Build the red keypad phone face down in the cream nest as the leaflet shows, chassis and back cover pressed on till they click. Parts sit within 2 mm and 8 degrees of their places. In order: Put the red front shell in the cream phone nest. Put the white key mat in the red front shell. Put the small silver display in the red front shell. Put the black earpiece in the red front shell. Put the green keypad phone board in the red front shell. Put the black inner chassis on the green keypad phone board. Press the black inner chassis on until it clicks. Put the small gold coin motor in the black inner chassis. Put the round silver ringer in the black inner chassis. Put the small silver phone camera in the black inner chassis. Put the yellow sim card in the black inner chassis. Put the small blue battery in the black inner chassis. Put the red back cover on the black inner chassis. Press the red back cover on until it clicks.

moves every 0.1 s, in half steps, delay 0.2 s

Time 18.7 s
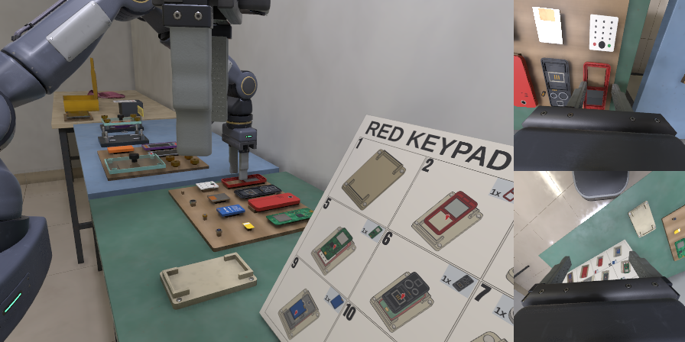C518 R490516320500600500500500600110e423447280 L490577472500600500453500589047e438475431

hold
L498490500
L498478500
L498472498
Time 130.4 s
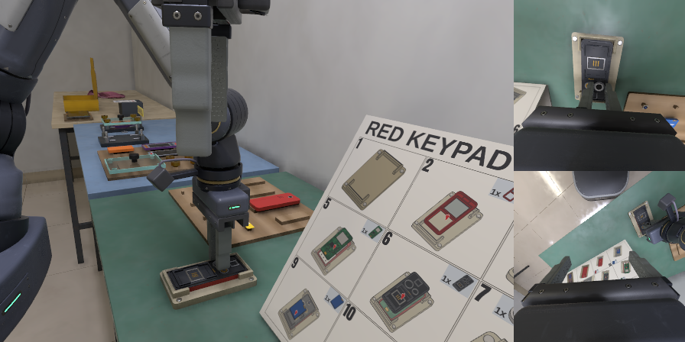C518 R490516320500600500500500600110e423447280 L487580373500600500454500589020e443458389

hold
L498486500
L498470504
L496462518
L495464538
L493478562
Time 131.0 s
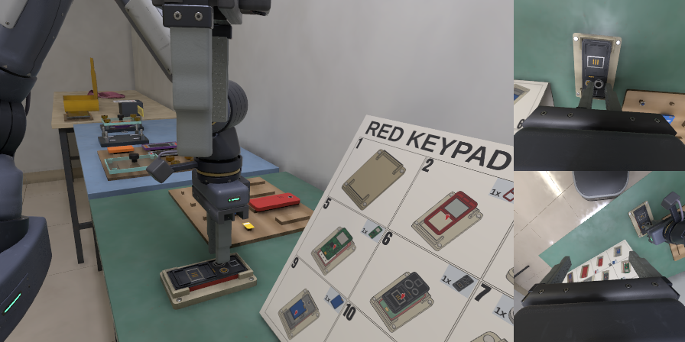C518 R490516320500600500500500600110e423447280 L486576374500600500454500589021e440456389

L491492580
L491498586500498500500
L489500581
L490502567
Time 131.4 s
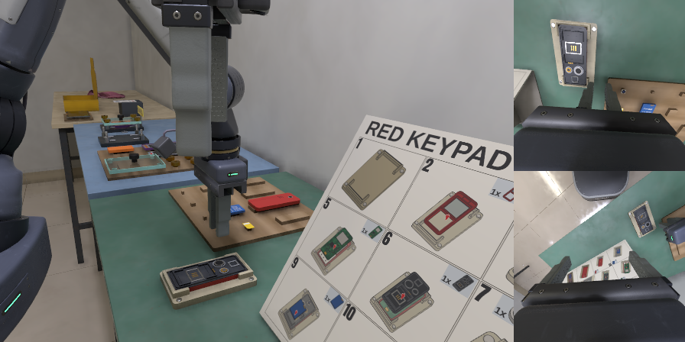C518 R490516320500600500500500600110e423447280 L485572388500600500454500589021e435454396

L494506546502500500500
L498510524
L497514510
L498510502
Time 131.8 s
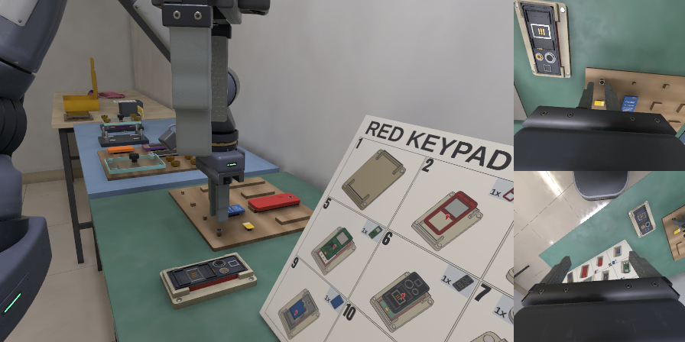C518 R490516320500600500500500600110e423447280 L484573401500600500453500588021e433455403

hold
hold
hold
L498506500500498500500
L498516500500494500500
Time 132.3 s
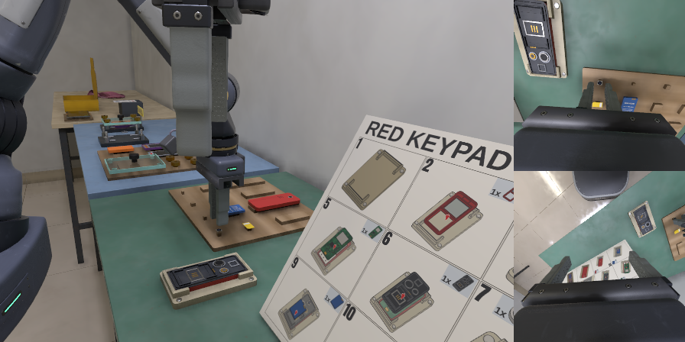C518 R490516320500600500500500600110e423447280 L484575401500600500453500588021e434456403

L498520500
L498518500500496500500
L498516500
L498510498
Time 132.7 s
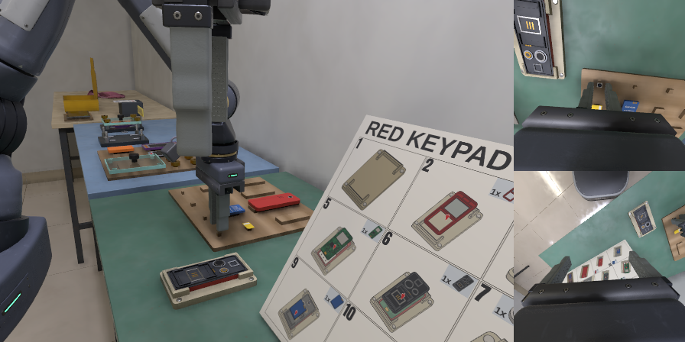C518 R490516320500600500500500600110e423447280 L484579402500600500451500587021e437457403

L498504498
hold
L498500500500500500487
hold
hold
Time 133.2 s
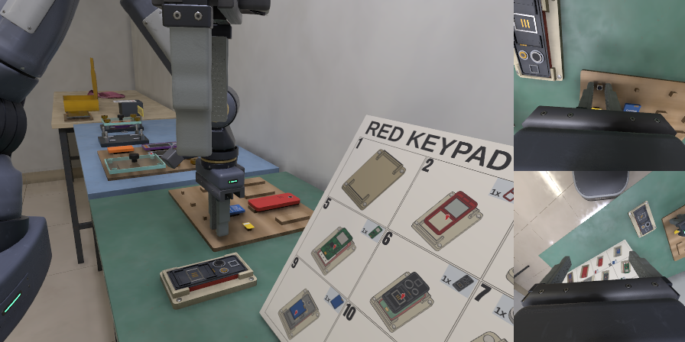C518 R490516320500600500500500600110e423447280 L484581401500600500450500586021e439458402

hold
hold
hold
hold
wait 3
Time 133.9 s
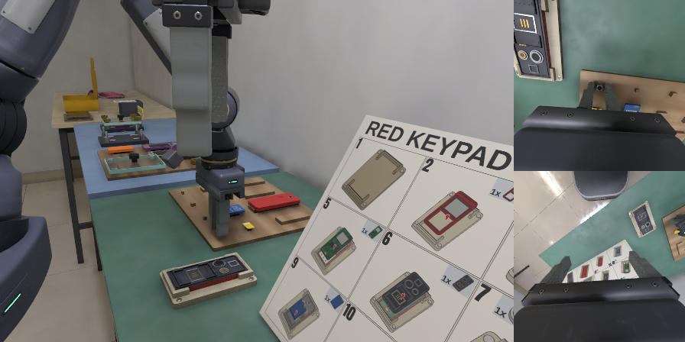C518 R490516320500600500500500600110e423447280 L484581402500600500450500586012e439458402

hold
hold
L498482498
L501468494
L506462478
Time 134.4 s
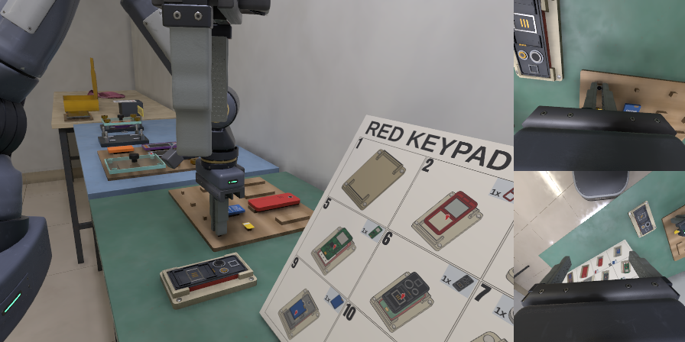C518 R490516320500600500500500600110e423447280 L484581402500600500450500586009e439458402

L512466459500502500500
L518478435500504500500
L523490418500504500500
L524498414500504500500e525508466
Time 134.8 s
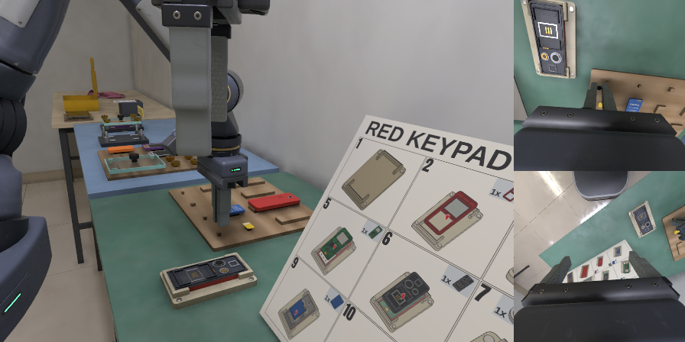C518 R490516320500600500500500600110e423447280 L486574396500600500451500587009e435455401

L523500420
L518506435500502500500
L512512453500502498500
L506518474
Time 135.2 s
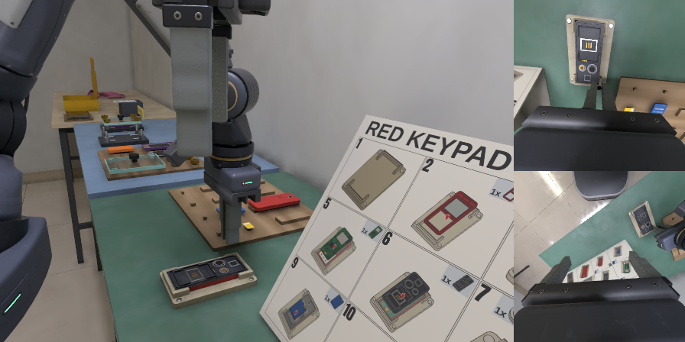C518 R490516320500600500500500600110e423448280 L491573378500600500453500588009e439456393

L503518490
L498512500
hold
hold
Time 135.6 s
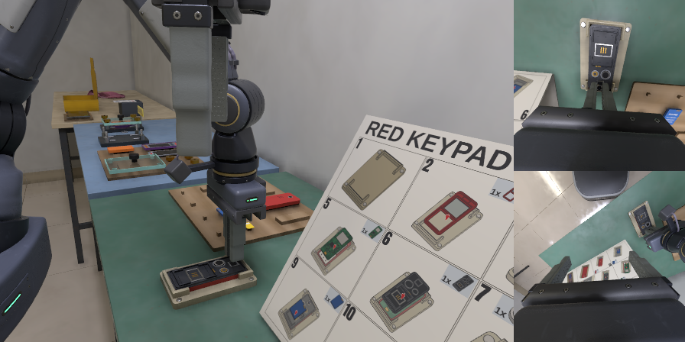C518 R490516320500600500500500600110e423448280 L492577374500600500453500588009e443459389

hold
L498504500
L498508500500502500500
L498510500
L500508500
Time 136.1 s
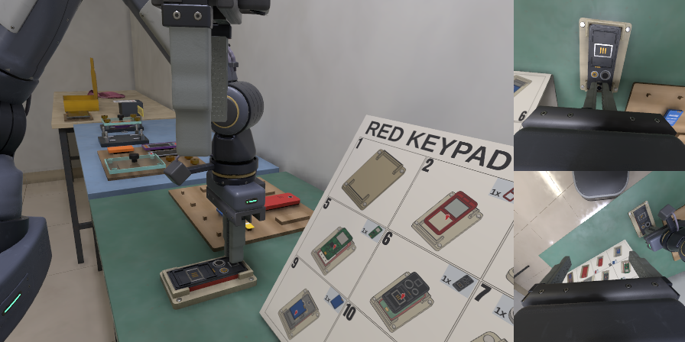C518 R490516320500600500500500600110e423448280 L492578374500600500453500588009e444459389

hold
L500502500
L498500500
L496500500
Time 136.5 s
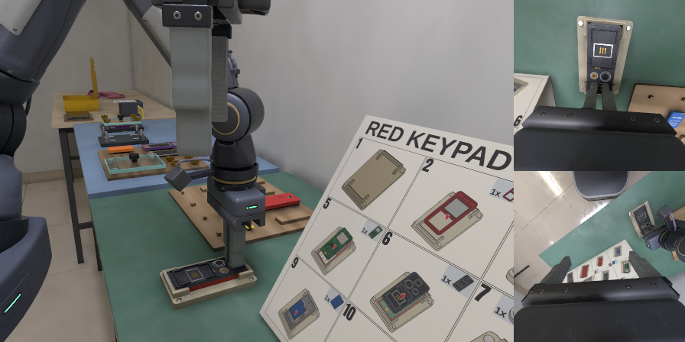C518 R490516320500600500500500600110e423448280 L492580374500600500454500589009e445460389

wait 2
L498500498
hold
L500500498
L500502500
hold
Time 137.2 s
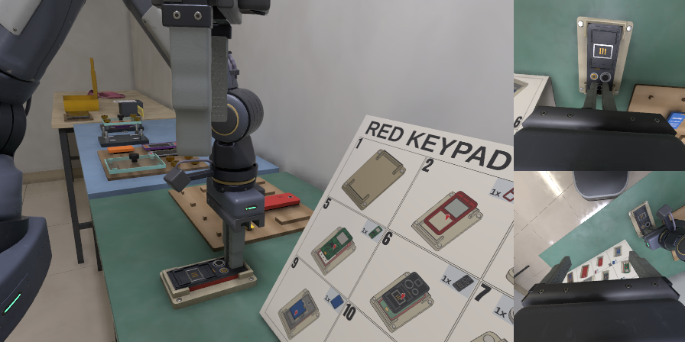C518 R490516320500600500500500600110e423448280 L492580374500600500454500589009e445460389

hold
hold
L500500500500500500505
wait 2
L498500500
hold
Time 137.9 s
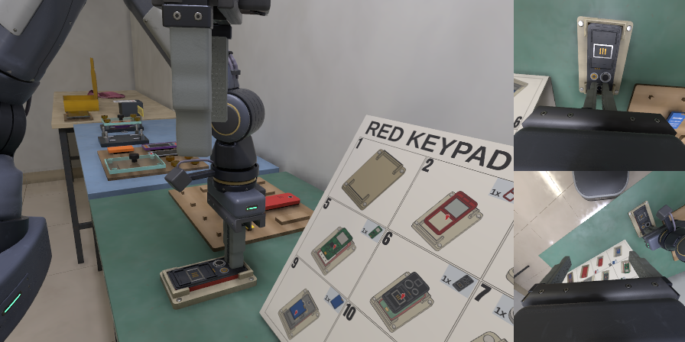C518 R490517320500600500500500600110e423448280 L492580374500600500454500589009e446460389

hold
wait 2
L498484502
L499468506
L502464524
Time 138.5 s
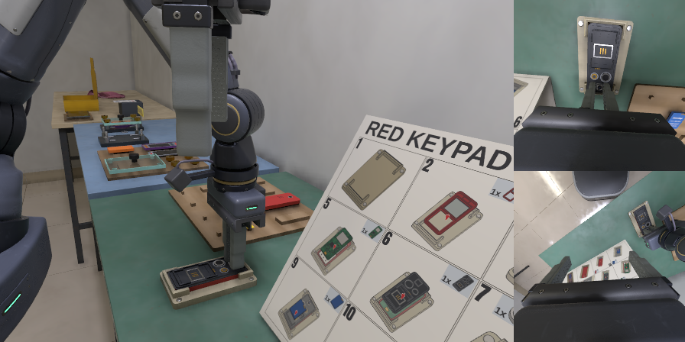C518 R490516320500600500500500600110e423448280 L492580374500600500454500589014e446460389

L506472547500498500523
L509484577
L514494598
L515498608
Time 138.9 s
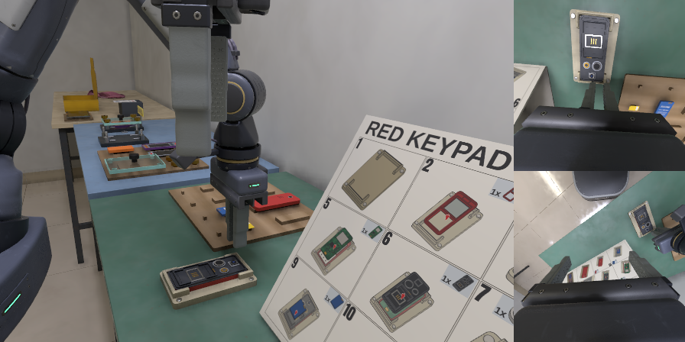C518 R490516320500600500500500600110e423448280 L493573381500600500453500589014e441458392

L513498602
L509500581
L507504559
L503512532
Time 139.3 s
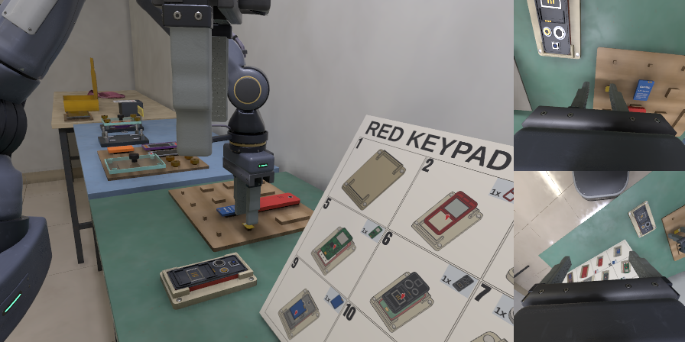C518 R490516320500600500500500600110e423448280 L497573402500600500453500588037e440459402

L501516514
L498512502
hold
L498498498
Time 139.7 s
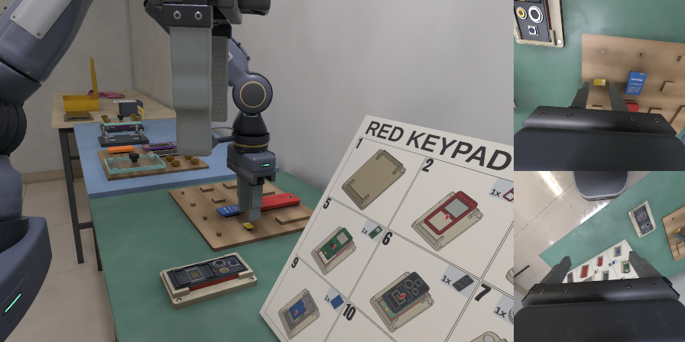C518 R490516320500600500500500600110e423448280 L498576409500600500453500588037e442461406

hold
hold
L498506500
L498514500
L498520498
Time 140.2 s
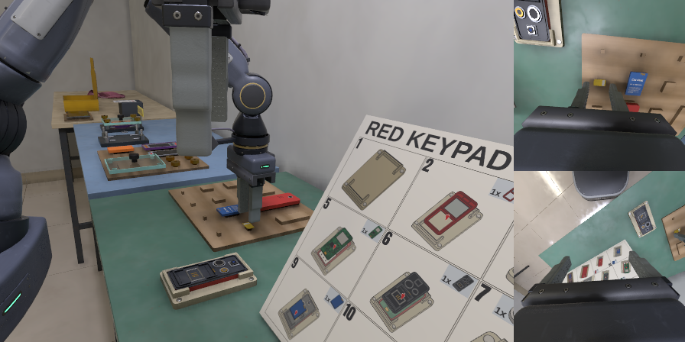C518 R490516320500600500500500600110e423448280 L498576409500600500453500588037e442462406

L500518498
L498516500
L498510500
hold
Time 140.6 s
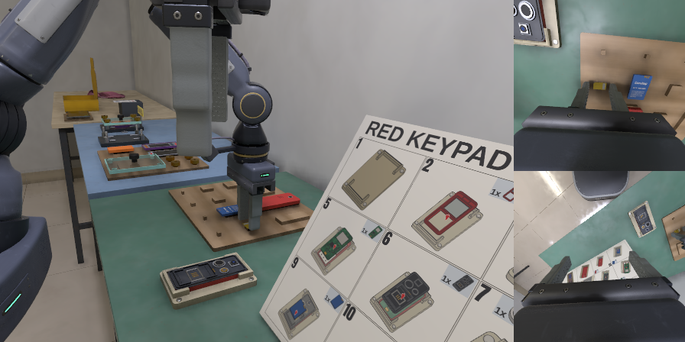C518 R490516320500600500500500600110e423448280 L498580409500600500453500588037e445463406

hold
L498498500500502500486
hold
hold
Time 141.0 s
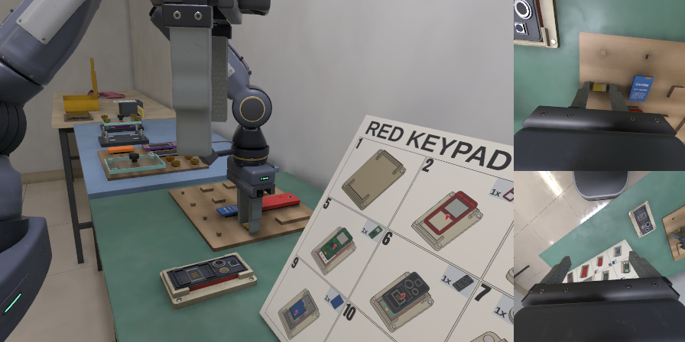C518 R490516320500600500500500600110e423448280 L497581409500600500453500589037e445464406

hold
hold
hold
L498482498
L497466494
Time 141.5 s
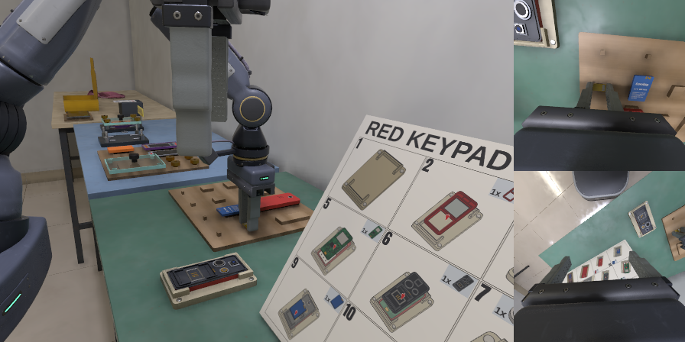C518 R490516320500600500500500600110e423448280 L497581409500600500454500589024e445464406

L490458477
L478464456
L468476429
L458490408
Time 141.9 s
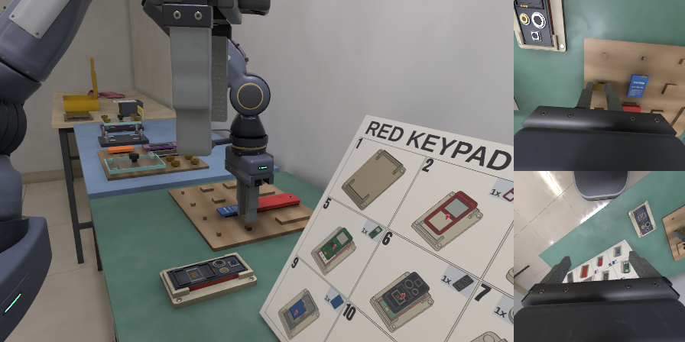C518 R490516320500600500500500600110e423448280 L496575406500600500454500589024e442461405

L451498393
L449500389
L451498395
L457500412
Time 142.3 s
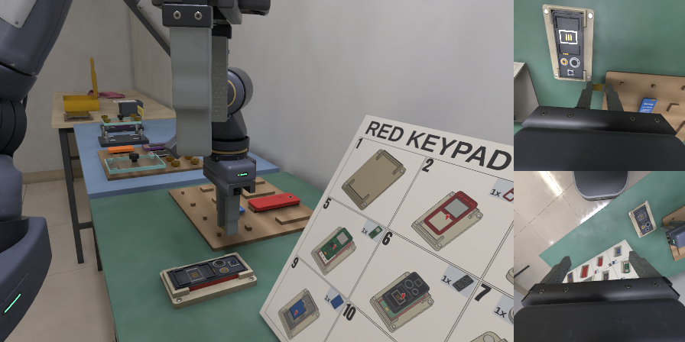C518 R490516320500600500500500600110e423448280 L487573386500600500454500589024e437456398

L466506429
L476514452
L486520473
L495520490
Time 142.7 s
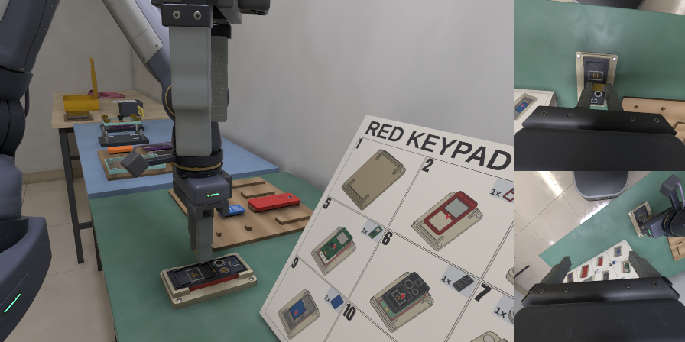C518 R490516320500600500500500600110e423448280 L479574369500600501454499589024e435453389

L498514498
L498504500
hold
hold
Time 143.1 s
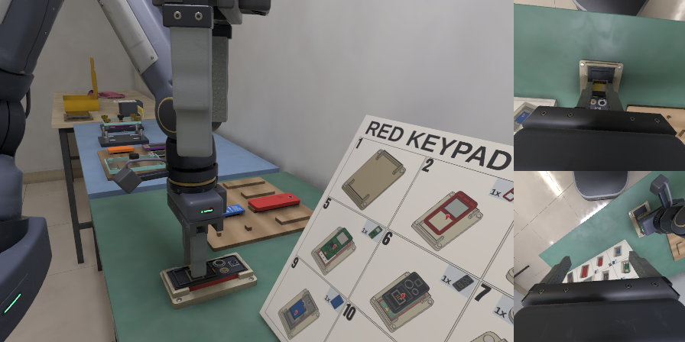C518 R490516320500600500500500600110e423448280 L478578366500600500454500589024e438455385

L498504500
L498508502
L498508502
L498506500
hold
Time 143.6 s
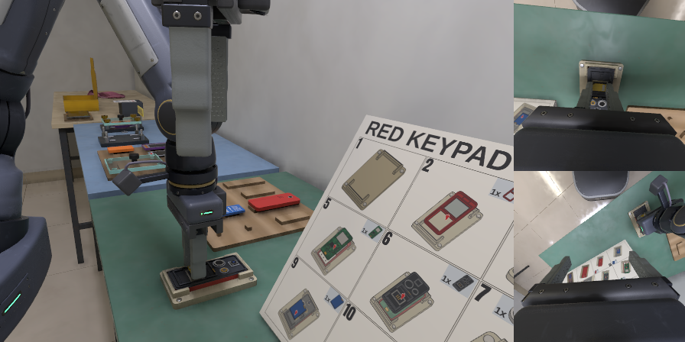C518 R490516320500600500500500600110e423448280 L478579366500600500454500589024e439455385

L498500500500498498505
hold
L498498500500500500500
hold
